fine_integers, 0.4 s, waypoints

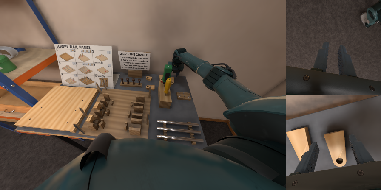R 631 -472 54, 23 -12 -97, -45 -89 0, 60. L 288 418 166, -1 1 -100, -71 -70 0, 20. Base. Head -20 48. Camera 103 -27 528, 63 -23 -74, -34 -94 0
63058,-47169,5420,29718,-6992,3917,6002,28768,41824,16648,-28994,12079,197,1959,0,0,0,-3482,8362

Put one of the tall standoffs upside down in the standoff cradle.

63209,-47468,1594,29677,-7120,3911,6002,28779,41820,16646,-28994,12079,199,1959,-18,25,-2,-3480,8362
